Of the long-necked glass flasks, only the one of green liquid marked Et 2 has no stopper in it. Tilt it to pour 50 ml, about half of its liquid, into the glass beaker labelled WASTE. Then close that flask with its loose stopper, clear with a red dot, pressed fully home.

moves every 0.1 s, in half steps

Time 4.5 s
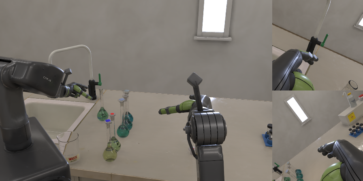C523 R529590435445534576580498560096t515488623i521606624m504606625r487607622l472604602e535647357 L436649592577555531535504406096t515512623i524395624m506394625r490460566l478461560e352598510

L483566479491510509500
L487550482493508508500
L490532487496506506500
L493518490497504504500
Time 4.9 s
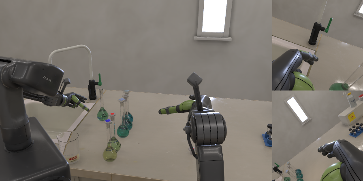C523 R529590435445534576580498560096t515488623i521606624m504606625r487607622l472604602e535647357 L433662588576561523529501404096t515512623i524395624m506394625r490460566l478461560e352600510

hold
hold
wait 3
L498494496
hold
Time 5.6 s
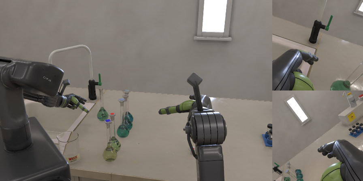C523 R529590435445534576580498560096t515488623i521606624m504606625r487607622l472604602e535647357 L432663588576562522528500404096t515512623i524395624m506394625r490460566l478461560e352600510

hold
hold
L510506498t500495501i500508501m500505500
L522518496e504536514
